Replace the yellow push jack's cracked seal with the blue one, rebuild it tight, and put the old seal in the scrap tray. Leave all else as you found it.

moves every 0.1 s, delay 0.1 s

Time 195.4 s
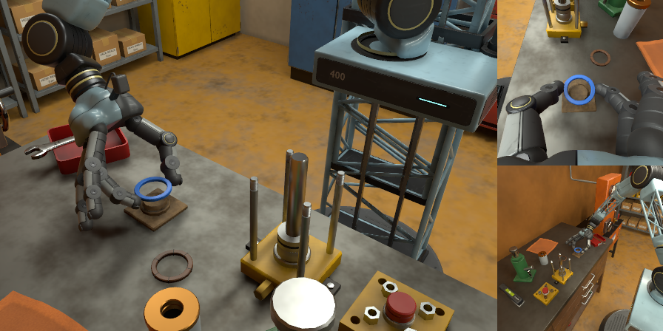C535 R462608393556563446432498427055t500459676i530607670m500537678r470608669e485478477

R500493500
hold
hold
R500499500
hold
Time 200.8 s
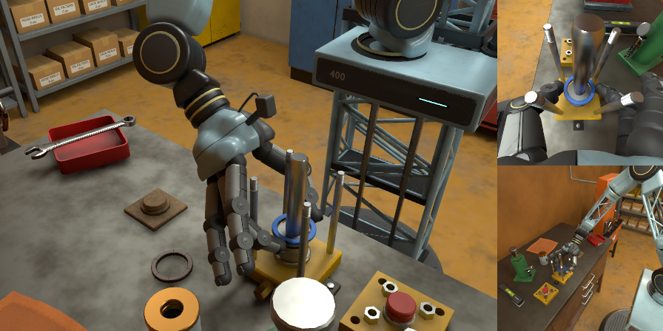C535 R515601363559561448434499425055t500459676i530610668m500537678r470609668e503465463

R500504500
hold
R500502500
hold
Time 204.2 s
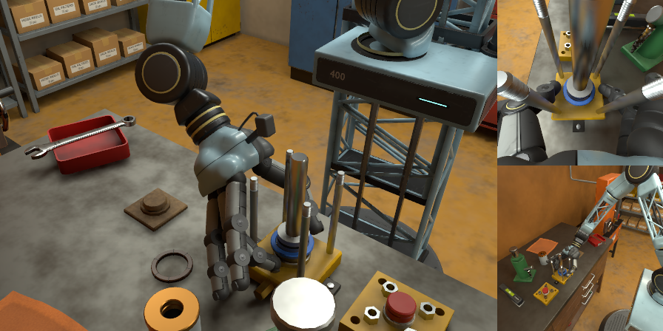C535 R515607363559561448434499425069t500452676i530617663m500545678r470615665e498470461

Ri500505496r500507494
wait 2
Rt500498500m500502500
hold
R500495500r500501500
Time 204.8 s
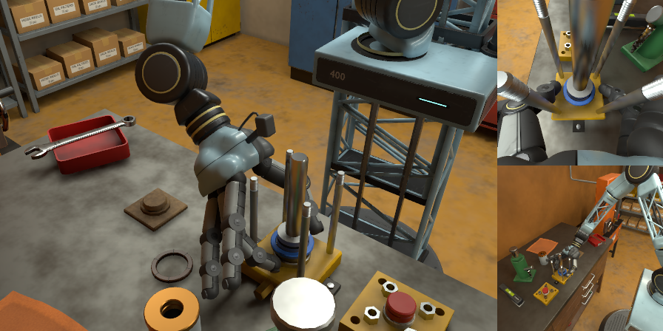C535 R515607363559561448434499425070t500452676i530624657m500545678r470624657e498470461

R500487500
R500476500
R500465500
R500458500
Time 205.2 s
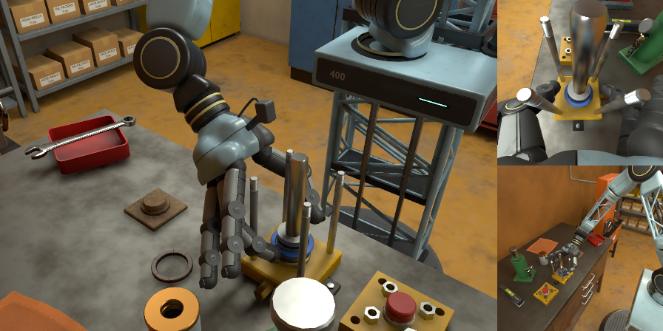C535 R515600363559562448434499425072t500451676i530624657m500546678r470625657e502466462

R501455500
R500455500500500500500
R500454500
R498455498502500502500
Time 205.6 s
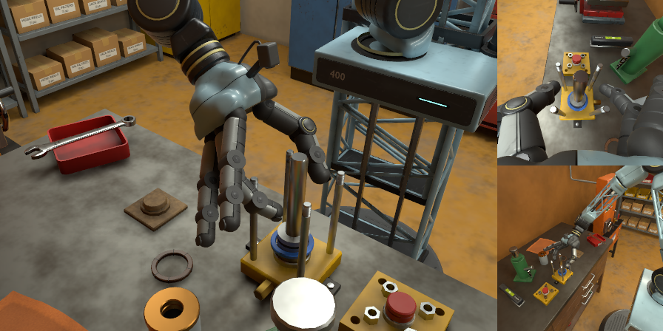C535 R515582363558562448434499425072t500451676i530624657m500546678r470625657e514457467

R495456493505499505500
R487465485509499509500
R478480475513499513500
R470497467515499516500
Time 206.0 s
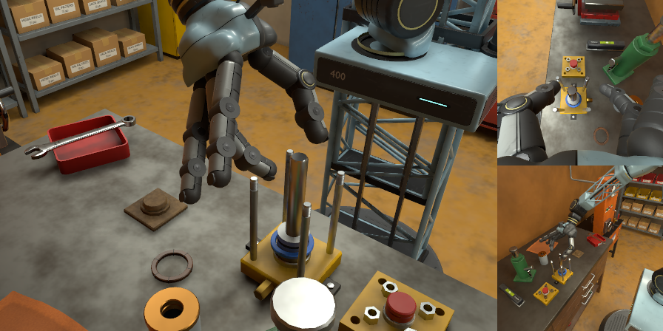C535 R511566359552572454434499424072t500451676i530624657m500546678r470625657e528449469

R467510462515498517500
R466518462515499518500
R466524462514499518500
R468528463514499518500
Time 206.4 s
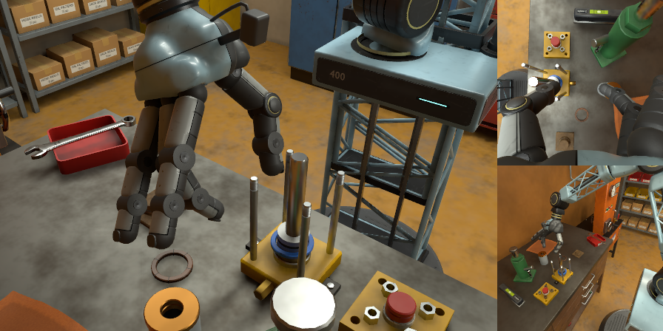C535 R497571345534590473436501423072t500451676i530624657m500546678r470625657e526454455

R469532465514499517500
R473532469513499517500
R478529474511498515500
R485524481509498513500
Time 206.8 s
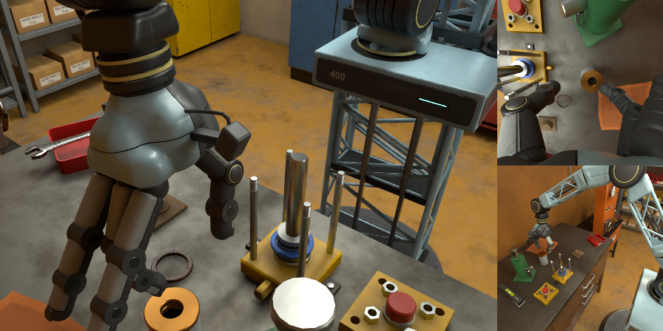C535 R485583332514599491437502422072t500451676i530624657m500546678r470625657e524465434

R490518488506499510500
R495512494504500507500
R498507498
R499504499501499502500
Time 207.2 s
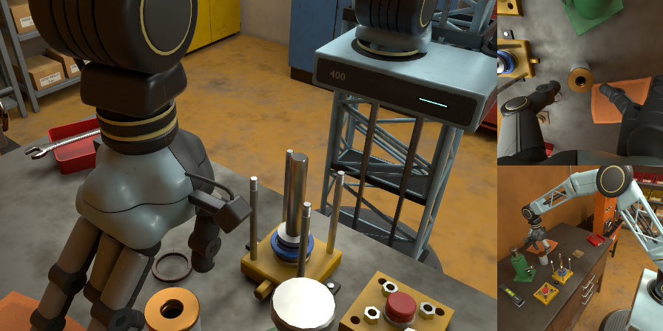C535 R481589328502600500438501422072t500451676i530624657m500546678r470625657e526471423

hold
R500501500
hold
hold
hold
